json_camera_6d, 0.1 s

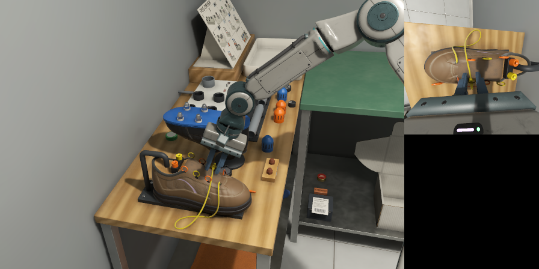R 30 91 1067, -29 80 52, -94 -35 2, 18. Camera 786, -6 -83 -55
{"arm": {"position": [0.030, 0.091, 1.067], "rotation": [-0.194, 0.486, -0.852, -0.938, -0.347, 0.016], "gripper": 0.018}}

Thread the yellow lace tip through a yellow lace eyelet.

{"arm": {"position": [0.036, 0.078, 1.063], "rotation": [-0.200, 0.470, -0.860, -0.937, -0.349, 0.027], "gripper": 0.019}}
